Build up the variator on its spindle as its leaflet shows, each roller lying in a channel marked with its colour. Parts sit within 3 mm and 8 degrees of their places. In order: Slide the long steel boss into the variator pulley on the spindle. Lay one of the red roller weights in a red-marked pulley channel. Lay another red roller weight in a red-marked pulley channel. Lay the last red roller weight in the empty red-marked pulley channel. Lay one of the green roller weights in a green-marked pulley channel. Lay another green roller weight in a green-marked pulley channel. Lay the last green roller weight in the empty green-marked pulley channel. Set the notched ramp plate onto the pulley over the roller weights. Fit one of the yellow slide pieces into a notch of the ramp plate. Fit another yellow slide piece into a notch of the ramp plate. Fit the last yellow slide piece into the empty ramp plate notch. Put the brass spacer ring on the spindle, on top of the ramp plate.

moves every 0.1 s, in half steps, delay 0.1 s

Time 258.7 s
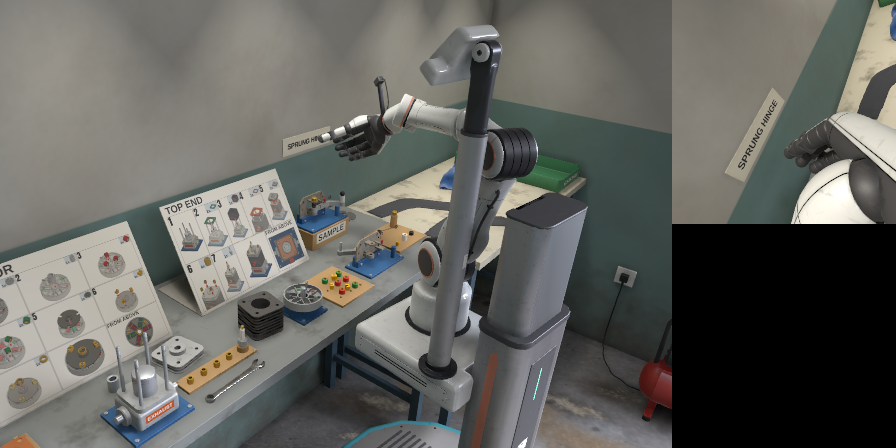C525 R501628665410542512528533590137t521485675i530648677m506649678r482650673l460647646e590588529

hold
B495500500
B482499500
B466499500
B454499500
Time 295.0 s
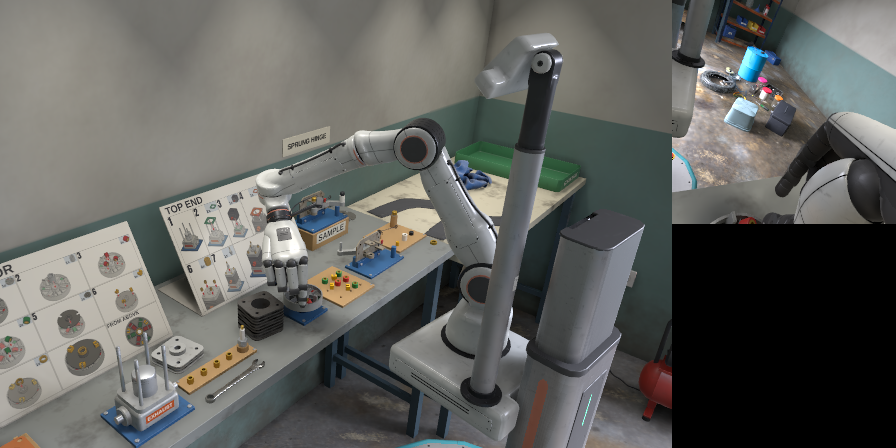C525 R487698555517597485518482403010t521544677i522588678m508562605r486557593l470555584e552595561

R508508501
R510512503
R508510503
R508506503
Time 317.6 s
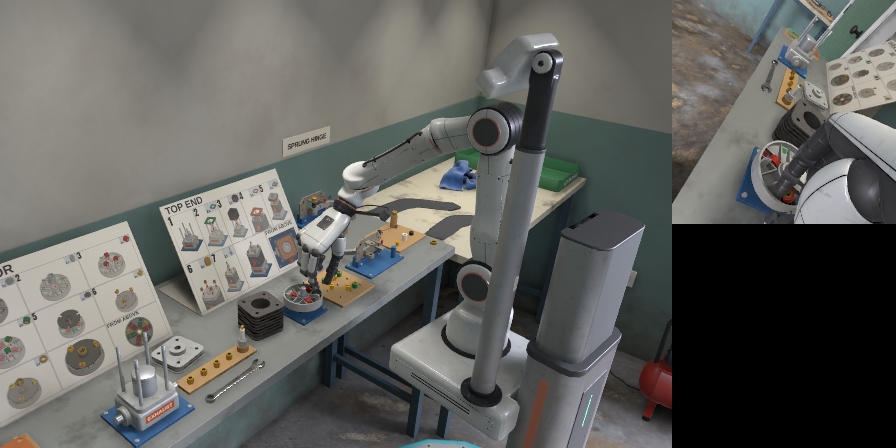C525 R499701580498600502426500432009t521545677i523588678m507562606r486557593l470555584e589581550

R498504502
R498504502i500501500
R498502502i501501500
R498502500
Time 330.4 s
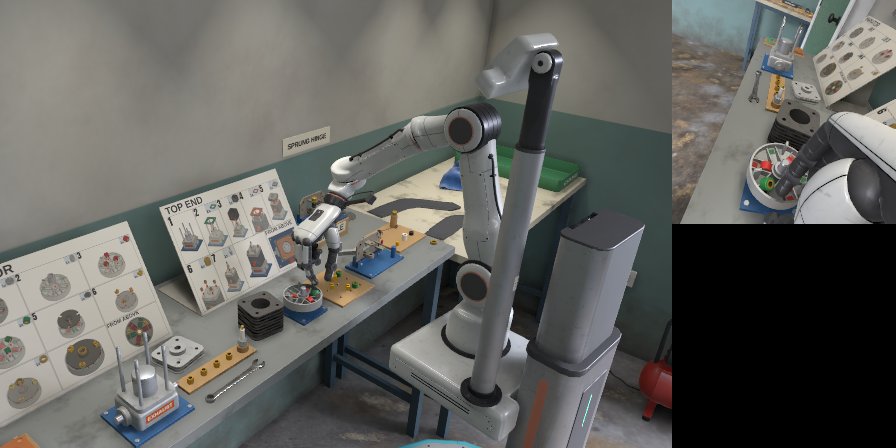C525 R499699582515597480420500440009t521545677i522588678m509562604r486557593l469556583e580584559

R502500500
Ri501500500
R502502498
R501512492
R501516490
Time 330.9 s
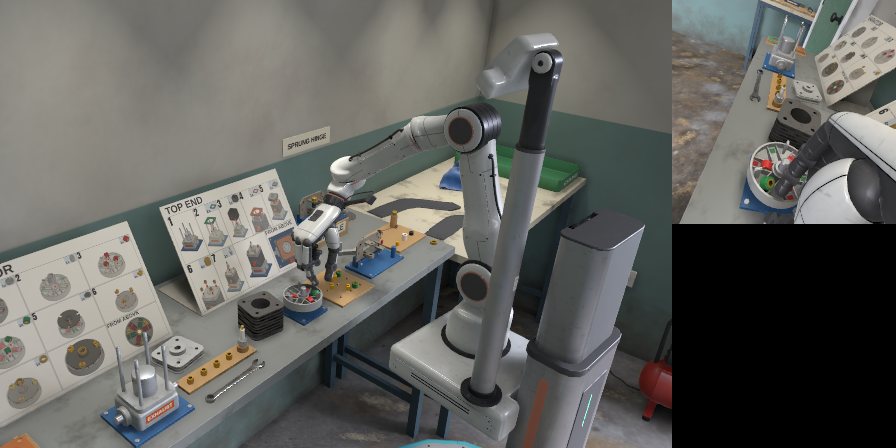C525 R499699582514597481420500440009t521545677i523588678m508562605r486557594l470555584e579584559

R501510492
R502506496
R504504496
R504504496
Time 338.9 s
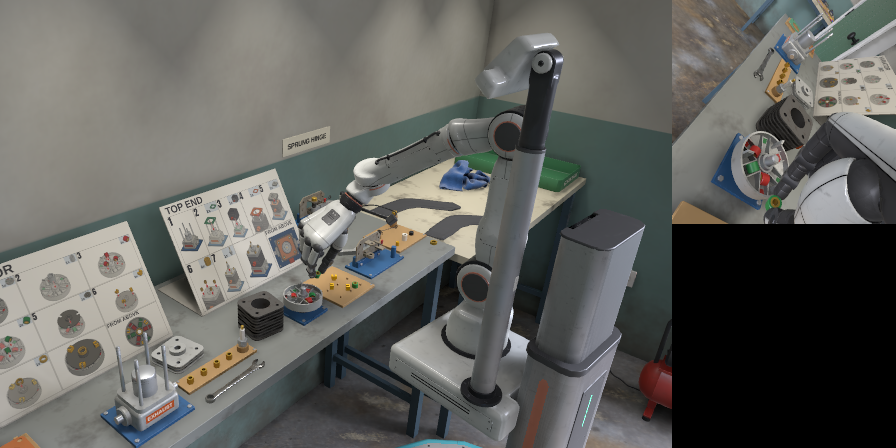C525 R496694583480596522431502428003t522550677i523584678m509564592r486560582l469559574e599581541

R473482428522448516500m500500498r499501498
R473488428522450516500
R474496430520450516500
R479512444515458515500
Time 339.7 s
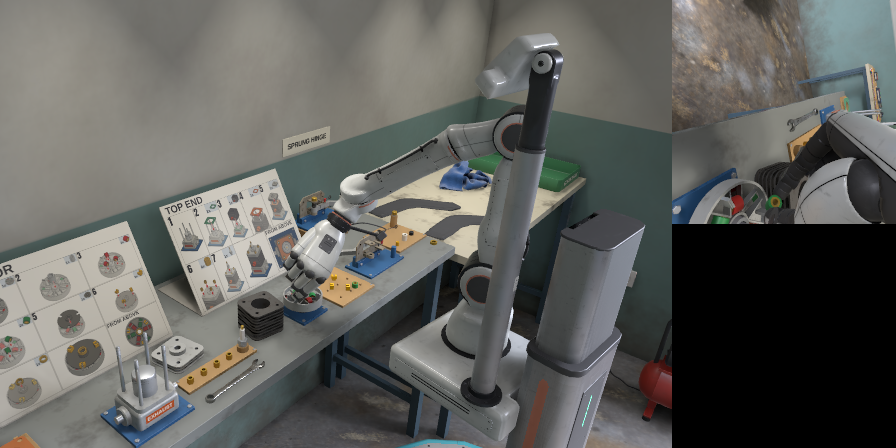C525 R485699561451584524478515404003t521550677i523584679m509564590r485560580l469559573e599581542

R502512500t501505498i501494498
Rt500504499i500495499m500500502r500500501l501499501
Rt500503499i500496499m500499504r500499503l501499503
Rt500504499m500499505r500499504l501499503
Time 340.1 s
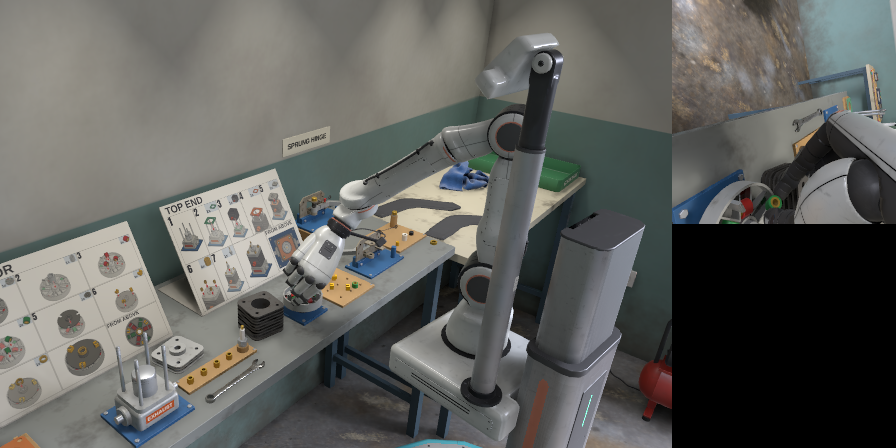C525 R485700560450584524478514404003t522549677i522584679m509564591r485560581l469559574e598580543

Rm500499504l501499503
Rr500500502
R502498504
hold
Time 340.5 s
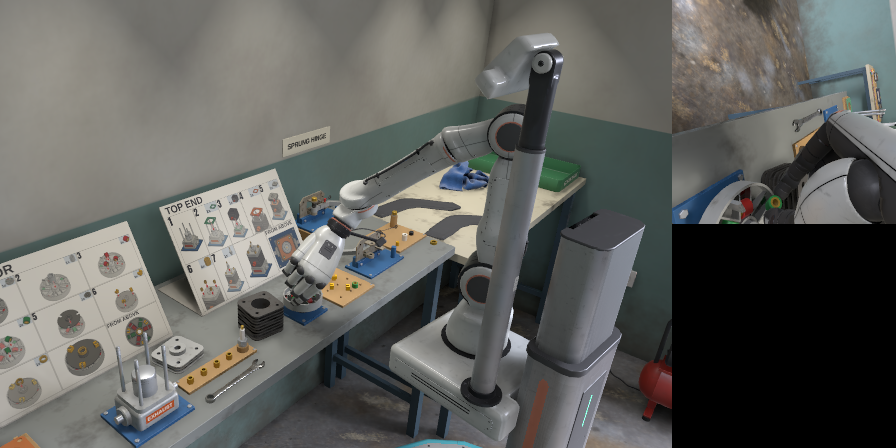C525 R485700560451584524478514404003t522549677i522584679m509562595r486559585l469557577e598580543

hold
hold
R500500500502500500500t500502499i500498499
Rt500499500i500499500
R502498500i500501500
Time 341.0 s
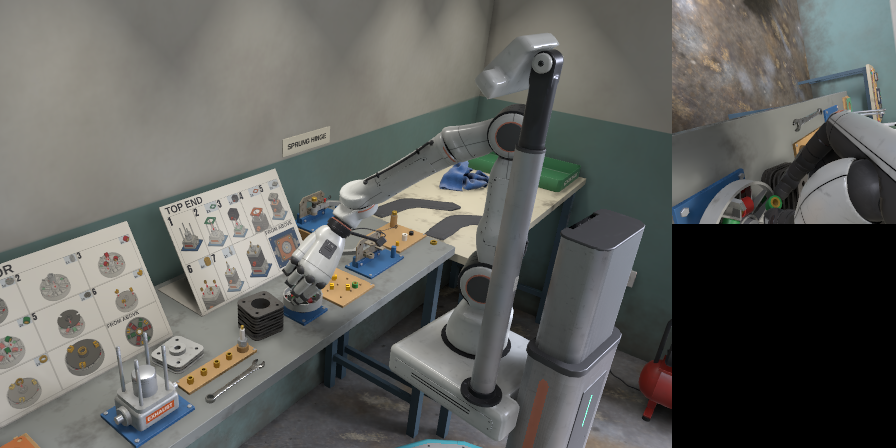C525 R485700561451584524478515404003t522549677i522584679m509562595r486559585l469557577e598580543

Rt500499500i500502500
Rt500498500i500503500
Rt500497500i499503500
Ri499503500m500500503r500499503l500499502
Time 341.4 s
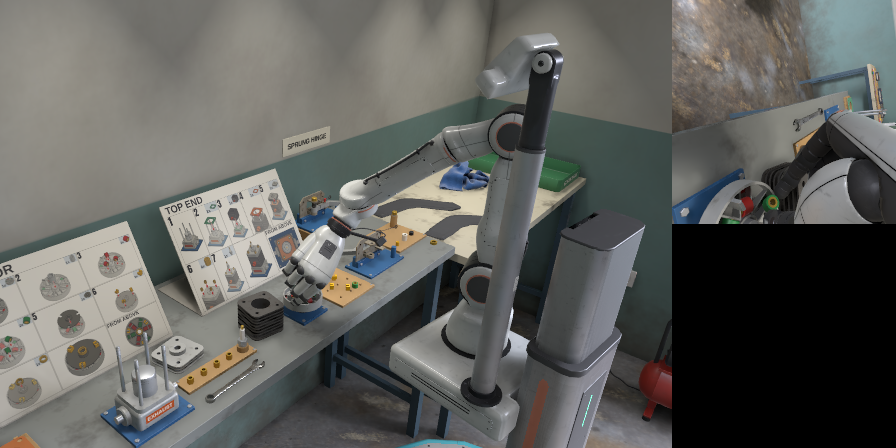C525 R485700561451583524478515404006t521547677i522586679m509562596r486559585l469557577e598580542

Rr500500503
Rt500498500m500500503r500500503l500500502
Rm500499502r500499502l501500502
Rt500497500r500499501
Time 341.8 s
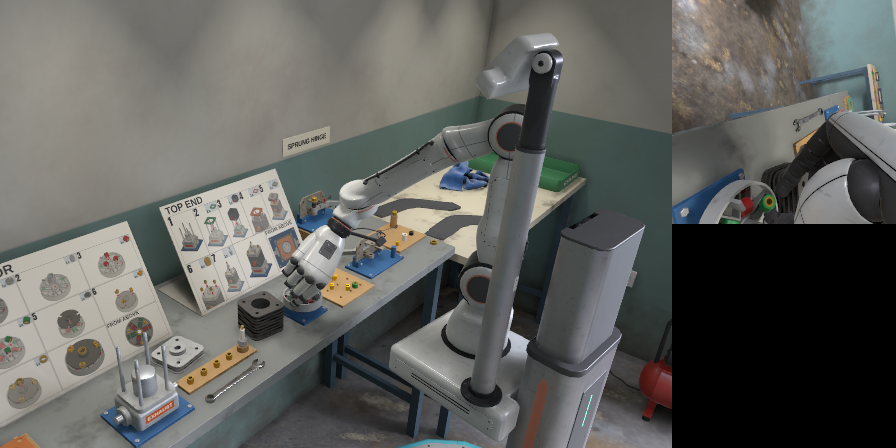C525 R485700561451583524478515404008t521546676i522589679m509562599r486558589l469557580e598580542

hold
R504494502498500500500
R506488499t501497501
R506482499488504495500
R506480497473508488500
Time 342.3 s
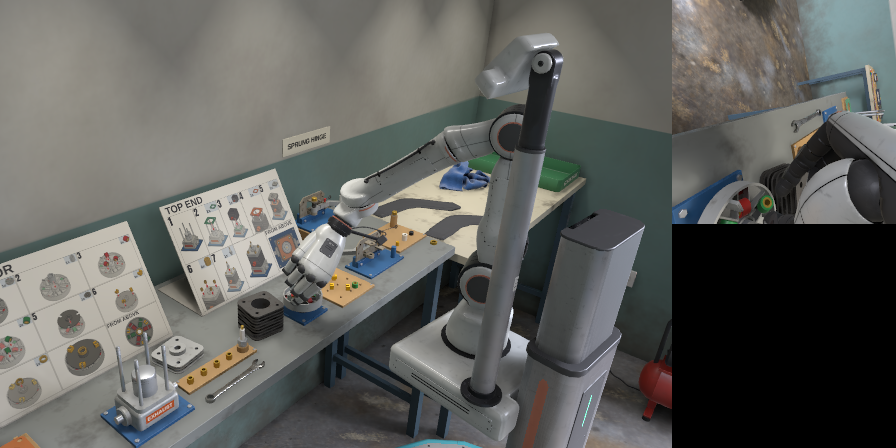C525 R486699560451584523478513403010t521544676i522589679m509561600r486558589l469556581e599581542

R504482498460510482500t500501500m499500502r500500501l500500501
R502486498453508474500m499500503r500500503l500500502
R500488498451504472500m500500503
R500488498451502470500i501499499m499501503r500500502l501500502
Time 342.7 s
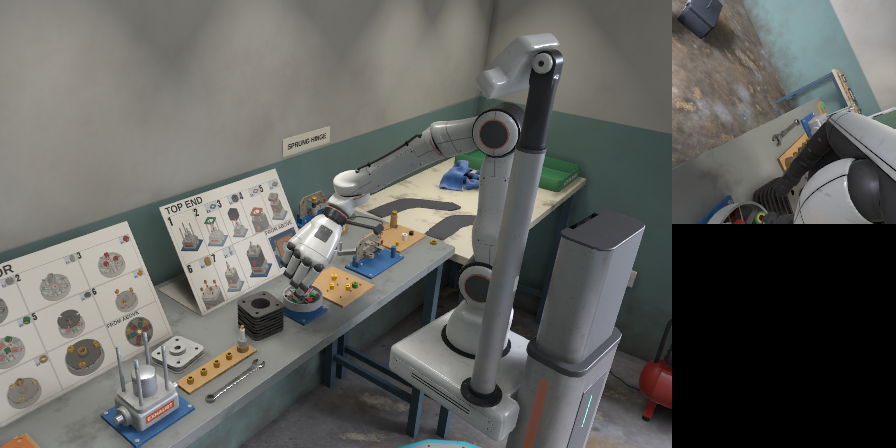C525 R487695558465594499472489405010t522544677i522589679m509561602r486558591l469556582e591581546

R500490498457500472500m499501503r500499502
R500492500466496477500l501499501
R502496500477496486500
R502498500489498493500l500500501
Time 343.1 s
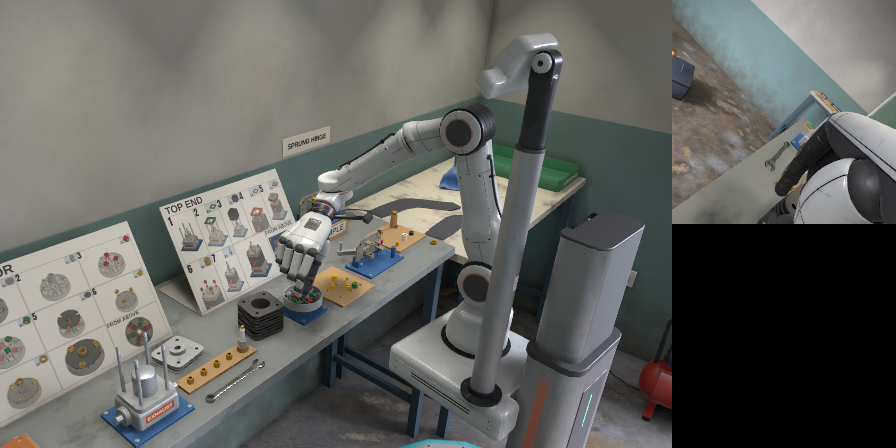C525 R488693557483594472469468411010t522544677i523588678m508562605r486557594l470556584e577584557

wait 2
Rm499500500
hold
Ri501500500
R502498498m499500500
hold
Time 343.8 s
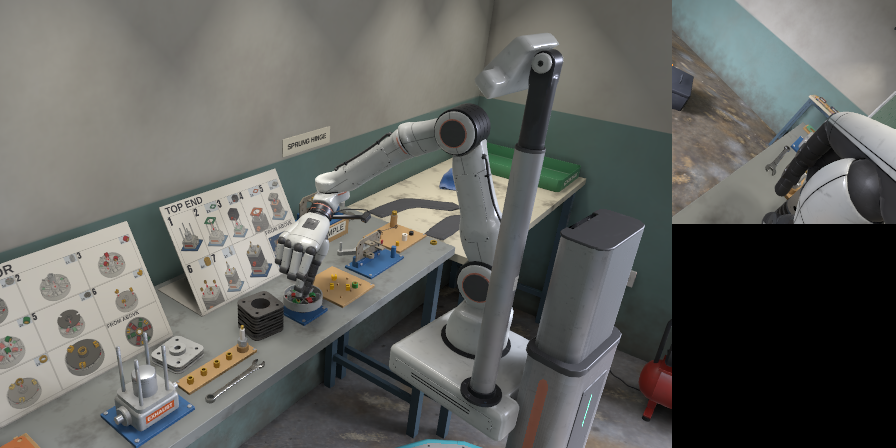C525 R488693556485594469469466411010t522544677i523588678m507562605r486557594l469556585e574585559

Ri501500500
hold
Rm499500500
R502502500
R500518502498500500500
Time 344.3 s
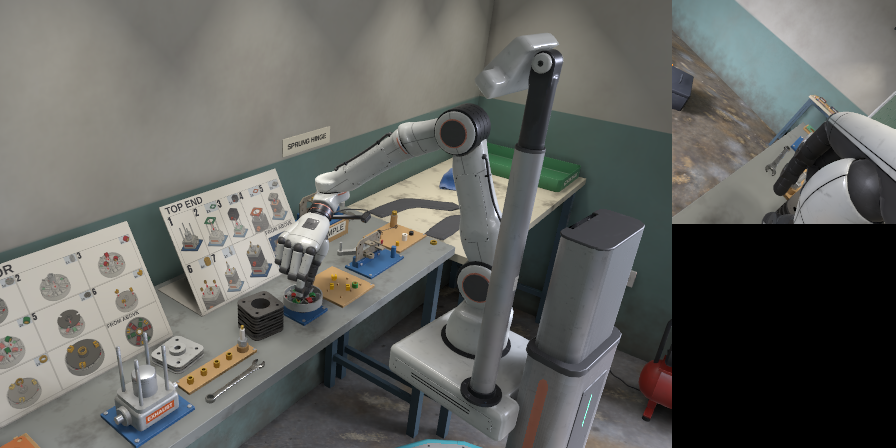C525 R488693556485594469469466411010t522544677i525588678m506562605r486557594l469556585e574585559

R498532504
R496528504
R498514502m499500500
R500506500
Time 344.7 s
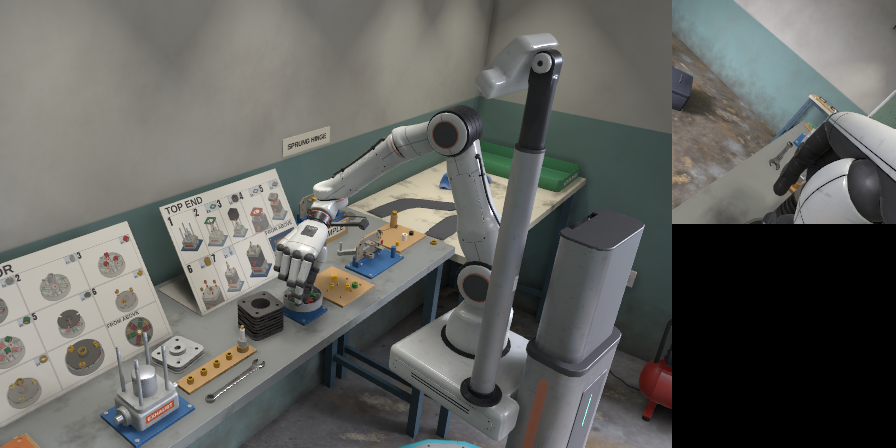C525 R487699557485594468468465412010t522544677i525588678m506562605r486557594l469556585e571587562

R498506500i501500500
R498506502m499500500
R498504502
R498502502t499500500m499500500
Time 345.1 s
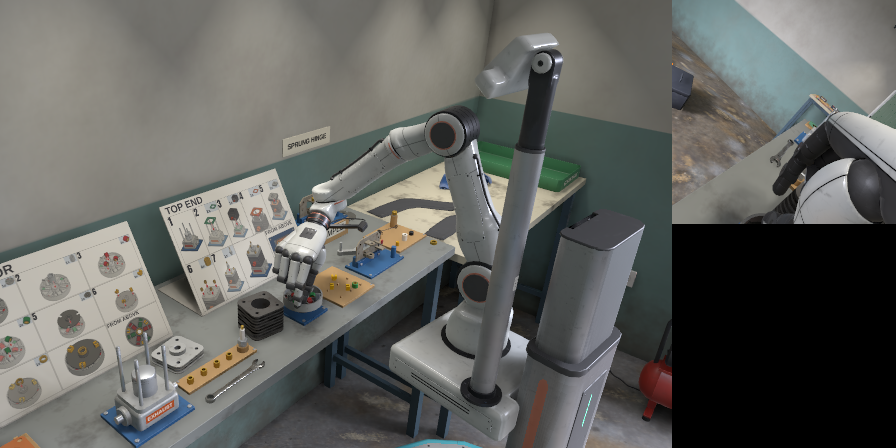C525 R487700557485594468469465412008t522546676i526587678m505562606r486557594l469556585e569587562

Rt499499500i501501500m499500500
R500502500m498500500
R500502500t499498500
R498498500t499497501
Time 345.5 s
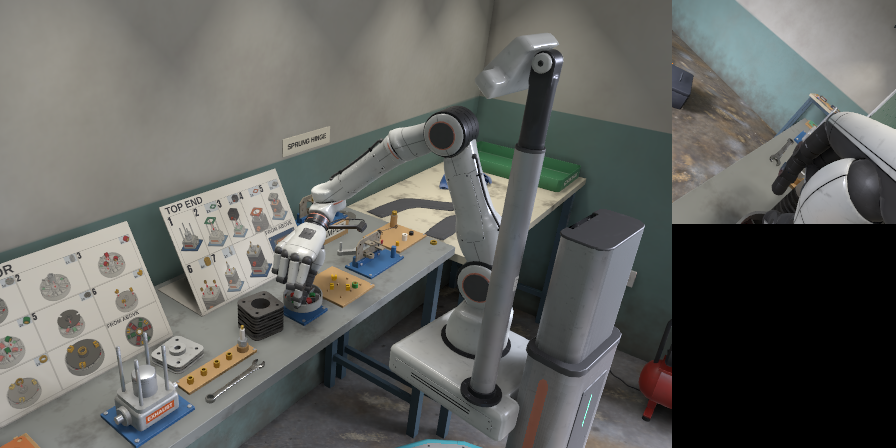C525 R486701557485594468468465412007t522547676i528587678m504562606r486557594l469556585e569588563

R500494500i501501501m499499500
R508486499m498499500
R514478497i501501500
R514468495
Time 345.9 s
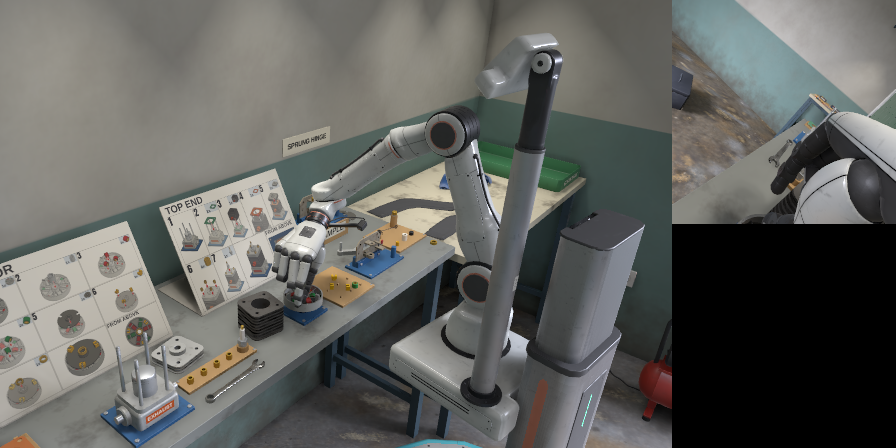C525 R487699557485594468468465412010t521544677i529587678m502562606r486557594l469556585e570587562

R512464495t500501500m498500500
R508476497i500501500
hold
hold
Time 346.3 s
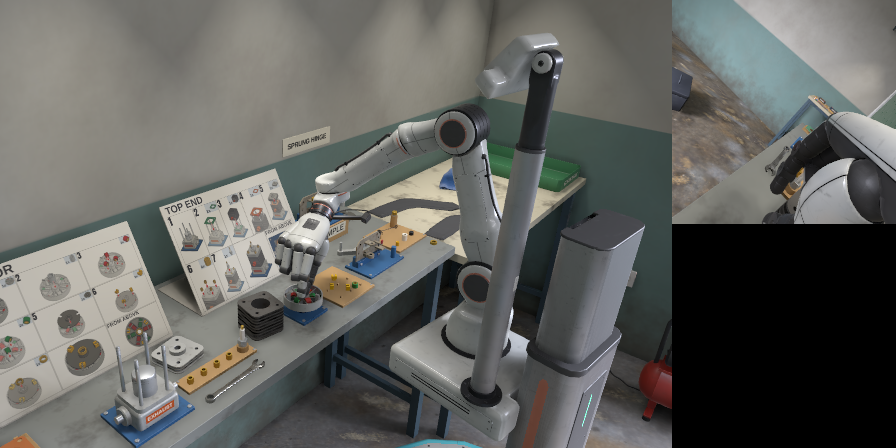C525 R488693556485594469468465412009t521545677i530587678m501562606r486557594l469556585e574585559

hold
hold
R515496515503496508500
R529494530506490518500
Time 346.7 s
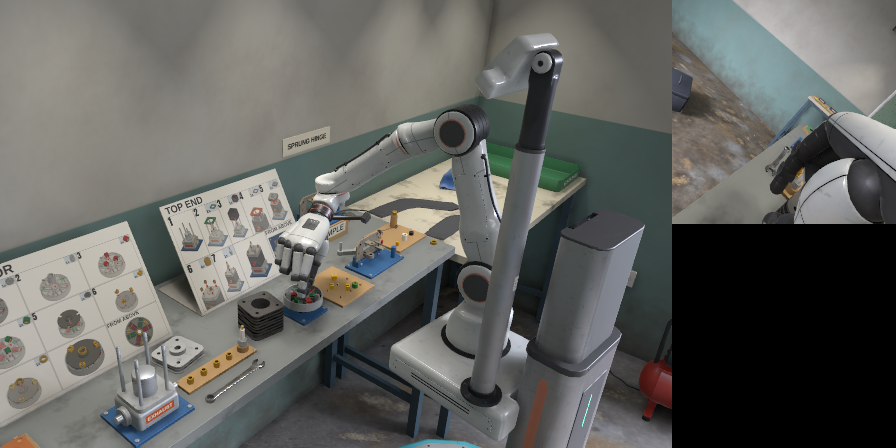C525 R488693556485594469469465411009t521545677i530587678m501562606r486557594l469556585e574585559

R547498548509486529500
R560506563513482535500
R567512570516480539500
R567514572516482539500
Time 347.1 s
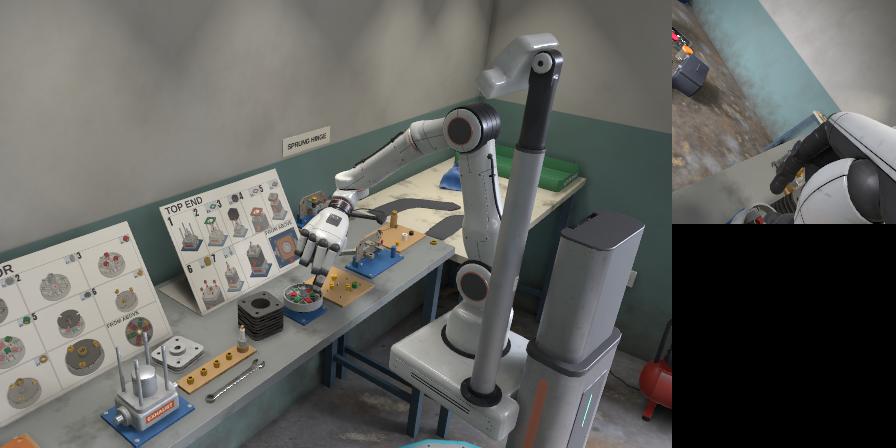C525 R498693568466590473487467406009t521545677i530587678m501562606r486557594l469556585e579584560

R569516574516484539500
R571518574516484539500
R569520574516484539500
R567520572515486537500
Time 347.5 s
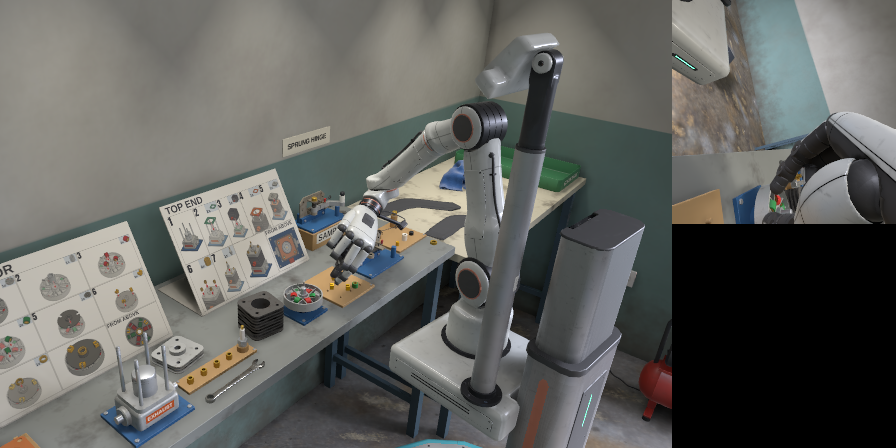C525 R511696584441577476508476403009t521545677i530587678m501562606r486557594l469556585e584584564

R565518570517488537500r499500500
R562520569517490537500
R547526552512492527500
R527528532509496515500
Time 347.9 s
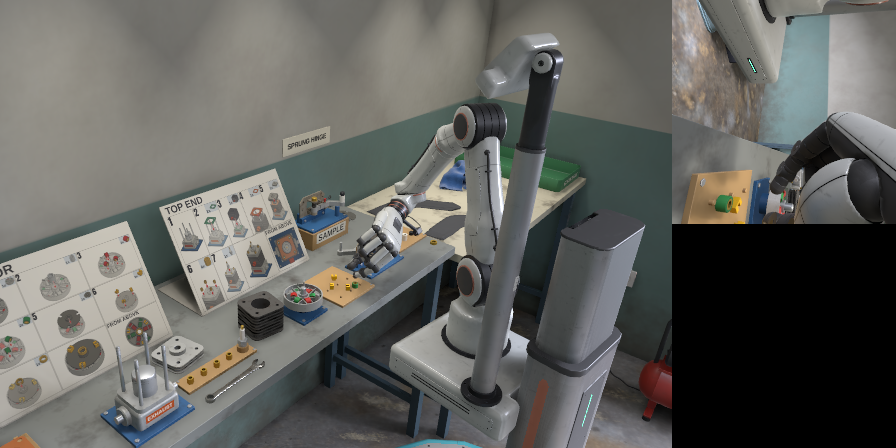C525 R524699599423560478521491403009t521545677i530587678m501562606r485557594l469556585e587587574

R511520513507498505500
hold
hold
hold
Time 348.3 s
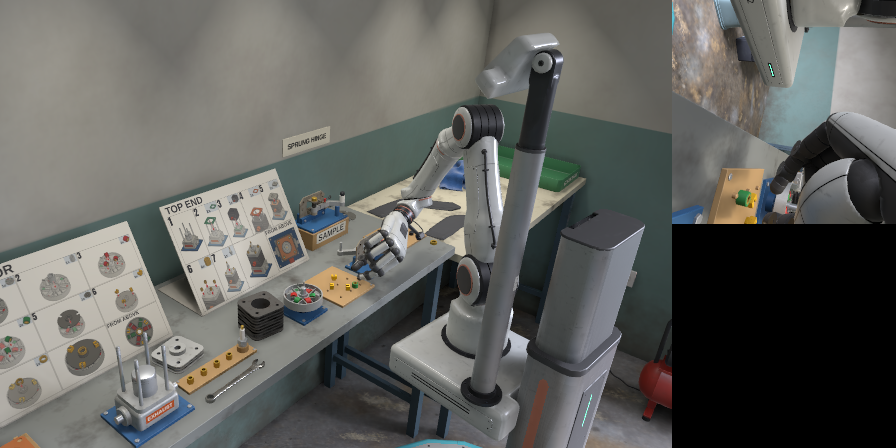C525 R526703602420556479523495403009t521545677i530587678m501562606r485557594l469556585e587589579

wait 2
Ri498502501m494499498
Ri497502501m495499498
Ri496502500m496499497r501500500
Ri495501500m497499497
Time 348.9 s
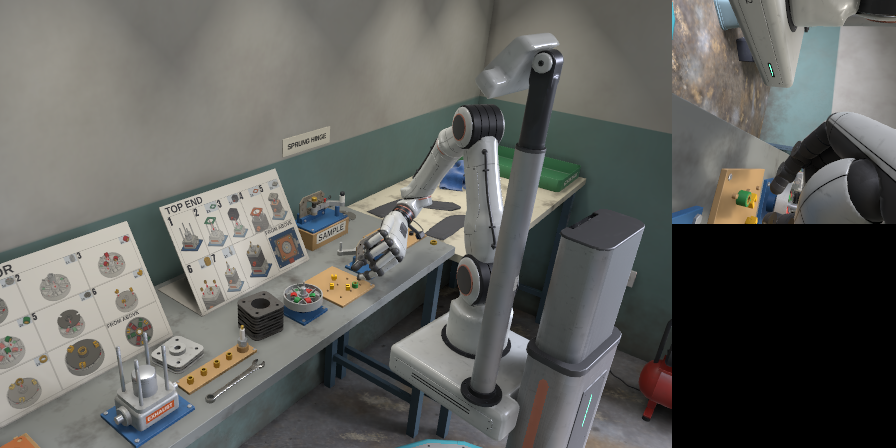C525 R526703602420557479522495403008t521545677i529587678m500561605r485557594l469556585e587589578

Rm498499497
Ri495503500
Rm499499497
Ri496503500
Rm499500497
Ri496502500m500500497
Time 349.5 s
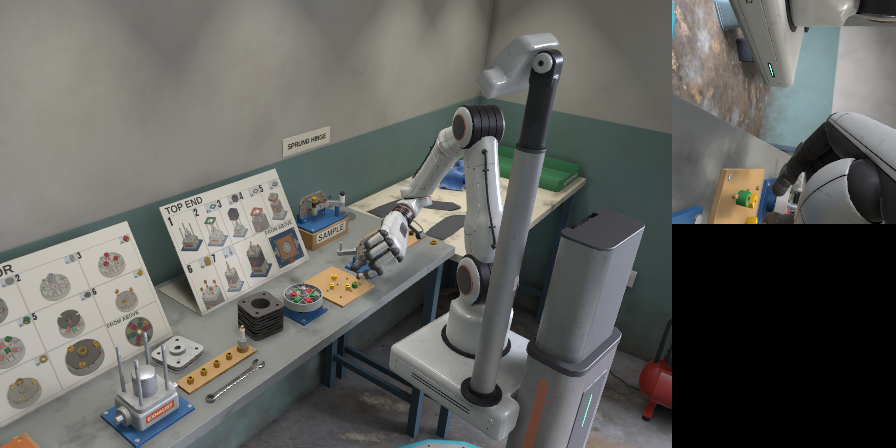C525 R526703602420557479522495403007t521545677i526587678m501558601r485557594l469556585e587589578

hold
Ri497501500m500500497
R502502500i497500500m501500497
R500518500
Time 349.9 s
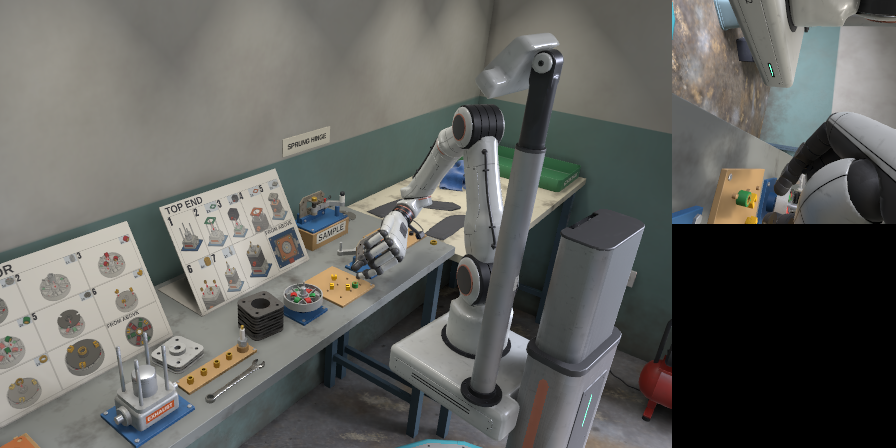C525 R526703602420557479522495403007t521545677i524588678m502558597r486557594l469556585e587589579

R500534500m501500498
R500536500m501500498
R500530500m501500498
R500524500m501500498
